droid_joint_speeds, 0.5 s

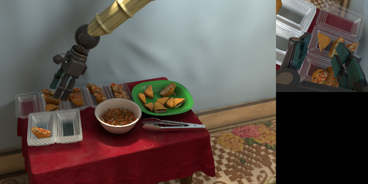R joints 100 4 27 59 -14 -23 -37, 1014 -2 515, 34 35 -87, 71 -70 0, 56. Torso joints 401. Camera 313 907 1295, 32 -76 -57, -91 -42 4

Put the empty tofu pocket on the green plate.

[-0.01, -0.01, 0.00, -0.02, 0.00, 0.01, -0.01, 0.50, 0.000]
